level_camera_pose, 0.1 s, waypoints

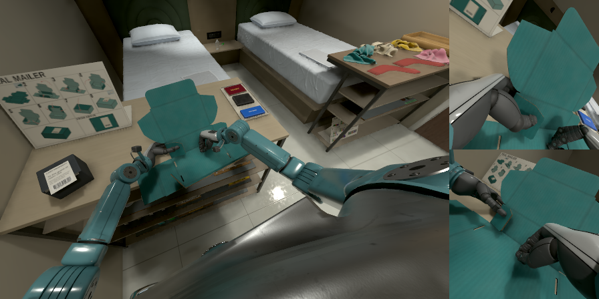R -97 546 405, -33 93 -13, -65 -12 75, 0, tips 14 48 122, 21 51 126, 4 45 120. L -220 512 406, 82 26 51, 57 -35 -75, 36, tips 15 -21 124, 20 -73 125, 2 -71 125. Base. Head -27 53. Camera 562, 0 80 60, 100 0 0
R476636351467593487435488575000t500500500i500500500m500500500 L445628352582526551557465425036t500500500i500500500m500500500 B500500500 E500500

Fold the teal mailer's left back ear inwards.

R476640350468593485435490575000t505524487i498479490m501497500 L445629352582526551557465425069t500522499i501489501m502488500
